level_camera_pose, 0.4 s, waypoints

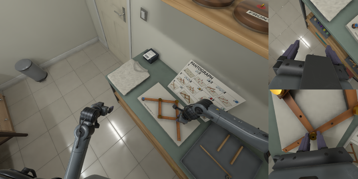R 344 804 135, 0 100 0, 49 0 87, 26. L -207 703 201, 9 88 46, 98 2 -22, 94. Base. Camera 860, 0 90 43, 100 0 0
R586701284500600500549500587026 L448676300509588546598502478094 B500500500

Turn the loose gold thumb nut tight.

R586701284500600500599500517000
